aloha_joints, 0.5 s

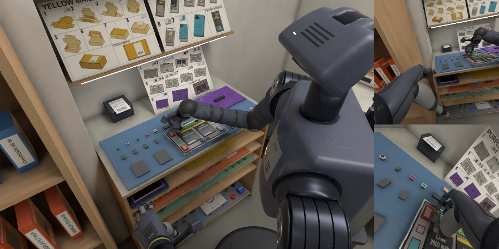R joints 11 31 -12 112 2 -96 58, 503 -351 27, 0 0 -100, 72 -69 0, 7, tips 18 31 106, 18 60 108, 6 45 62, -10 43 56, -22 42 51. L joints -4 33 5 134 71 -71 5, 391 144 145, -4 -56 -83, -84 46 -27, 96, tips 15 12 123, 21 -106 124, 4 -106 125, -13 -107 122, -28 -104 102. Torso joints 687. Camera 219 468 817, 20 -73 -66, -97 -23 -4
[-0.076, 0.569, 0.080, 2.339, 1.240, -1.243, 0.093, 1.00, 0.015, 0.012, 0.123, 0.021, -0.106, 0.124, 0.004, -0.106, 0.125, -0.013, -0.107, 0.122, -0.028, -0.104, 0.102, 0.199, 0.542, -0.203, 1.958, 0.039, -1.672, 1.007, 0.07, 0.018, 0.031, 0.106, 0.018, 0.060, 0.108, 0.006, 0.045, 0.062, -0.010, 0.043, 0.056, -0.022, 0.042, 0.051, 0.687]

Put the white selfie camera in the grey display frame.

[-0.076, 0.569, 0.080, 2.339, 1.240, -1.243, 0.093, 1.00, 0.015, 0.012, 0.123, 0.021, -0.106, 0.124, 0.004, -0.106, 0.125, -0.013, -0.107, 0.122, -0.028, -0.104, 0.102, 0.485, 0.394, -0.332, 1.693, -0.029, -1.687, 0.977, 0.07, 0.018, 0.032, 0.106, 0.018, 0.062, 0.108, 0.006, 0.044, 0.072, -0.010, 0.040, 0.062, -0.022, 0.040, 0.056, 0.687]
